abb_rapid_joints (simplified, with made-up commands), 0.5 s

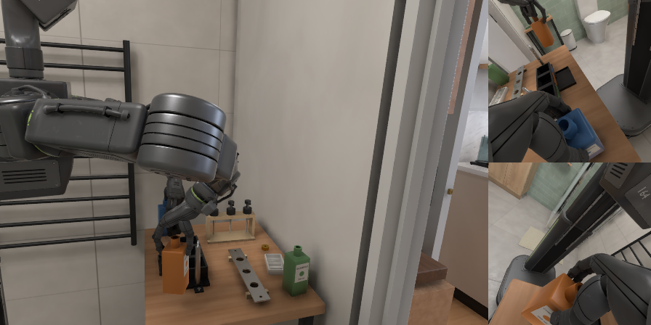R joints 98 57 -120 120 121 -69 -100, 318 -189 161, 1 0 -100, -85 52 -1, 44, tips 13 9 105, 20 66 105, 5 66 105, -8 34 49, -18 33 44. L joints 83 58 -112 103 111 -55 -54, 396 221 90, -22 19 -96, 3 98 19, 45, tips 13 -9 105, 20 -66 105, 6 -67 105, -8 -34 49, -18 -34 44. Torso joints 785. Base. Camera 156 -821 517, 45 86 -23, 89 -45 4
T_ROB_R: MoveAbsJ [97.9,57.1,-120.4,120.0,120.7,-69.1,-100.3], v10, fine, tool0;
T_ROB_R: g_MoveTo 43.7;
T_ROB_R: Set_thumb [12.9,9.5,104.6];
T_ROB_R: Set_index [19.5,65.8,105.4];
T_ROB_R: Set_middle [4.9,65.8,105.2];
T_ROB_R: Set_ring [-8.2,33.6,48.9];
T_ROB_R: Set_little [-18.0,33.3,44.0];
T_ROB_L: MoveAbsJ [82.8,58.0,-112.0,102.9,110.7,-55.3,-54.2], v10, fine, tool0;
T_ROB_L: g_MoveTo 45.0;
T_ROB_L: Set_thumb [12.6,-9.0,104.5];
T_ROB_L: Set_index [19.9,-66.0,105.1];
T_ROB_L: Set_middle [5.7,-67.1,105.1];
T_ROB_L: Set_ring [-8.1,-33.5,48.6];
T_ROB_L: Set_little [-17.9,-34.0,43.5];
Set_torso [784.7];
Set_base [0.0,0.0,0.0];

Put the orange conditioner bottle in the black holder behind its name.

T_ROB_R: MoveAbsJ [109.7,61.7,-120.4,130.0,116.3,-45.4,-47.8], v200, fine, tool0;
T_ROB_R: g_MoveTo 28.8;
T_ROB_R: Set_thumb [14.0,30.9,100.8];
T_ROB_R: Set_index [18.6,53.6,103.5];
T_ROB_R: Set_middle [4.6,54.6,102.3];
T_ROB_R: Set_ring [-8.1,35.5,47.2];
T_ROB_R: Set_little [-18.2,35.3,42.4];
T_ROB_L: MoveAbsJ [83.5,57.8,-112.8,102.9,111.0,-55.0,-54.3], v10, fine, tool0;
T_ROB_L: g_MoveTo 30.3;
T_ROB_L: Set_thumb [13.6,-30.1,100.8];
T_ROB_L: Set_index [18.9,-54.0,103.3];
T_ROB_L: Set_middle [4.5,-57.3,102.2];
T_ROB_L: Set_ring [-8.0,-35.1,47.1];
T_ROB_L: Set_little [-17.6,-33.8,43.5];
Set_base [-0.2,0.1,0.0];
